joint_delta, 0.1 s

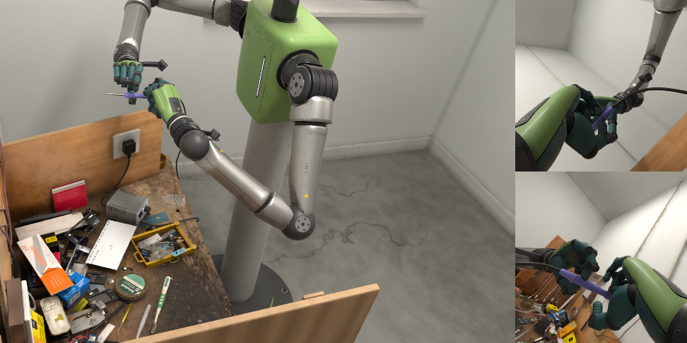R joints 83 45 -100 113 54 23 21, 468 54 374, 21 86 -47, 3 47 88, 25, tips 17 19 107, 16 74 107, 6 44 74, -10 41 64, -22 39 58. L joints 12 36 -17 127 -65 35 104, 427 39 369, 46 -81 -36, 12 46 -88, 2, tips 18 -33 106, 19 -57 108, 6 -45 63, -10 -43 56, -22 -42 51. Camera 765 1231 1128, -41 -68 -61, -90 39 17

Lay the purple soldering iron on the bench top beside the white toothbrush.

R502502500502500500501501t499500500i500500500m500500500r500500501l500500501 L500500500500500500501498t500494497i501509495m500500500r500500501l500500500
